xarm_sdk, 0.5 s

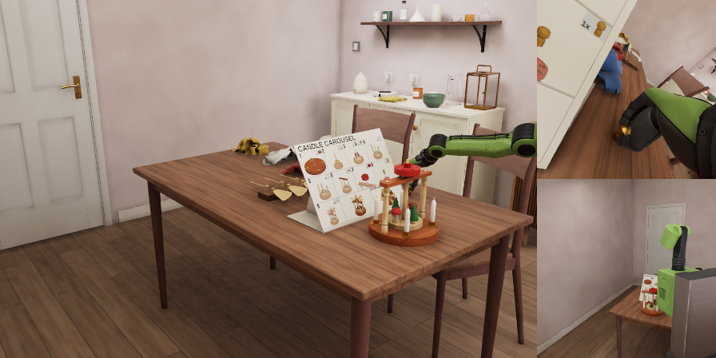R 555 -603 40, 5 -9 -99, 47 -87 10, 17, tips 15 30 124, 24 61 126, 6 63 125, -10 40 63. Base. Camera 947 1341 672, 8 -95 -30, -100 -7 -2
arm.set_servo_cartesian([554.9, -603.1, 39.9, 174.0, 0.1, 28.5])
arm.set_gripper_position(154)
arm.move_thumb(15.0, 29.6, 124.5)
arm.move_index(23.8, 61.2, 125.7)
arm.move_middle(6.0, 62.7, 125.0)
arm.move_ring(-9.8, 40.3, 62.5)
base.move(0.0, 0.0, 0.0)

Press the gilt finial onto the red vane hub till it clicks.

arm.set_servo_cartesian([554.9, -603.4, 48.5, 174.0, 0.1, 27.5])
arm.set_gripper_position(19)
arm.move_thumb(15.1, 36.5, 122.4)
arm.move_index(22.7, 56.9, 124.5)
arm.move_middle(6.0, 59.7, 124.0)
arm.move_ring(-9.8, 41.3, 58.6)
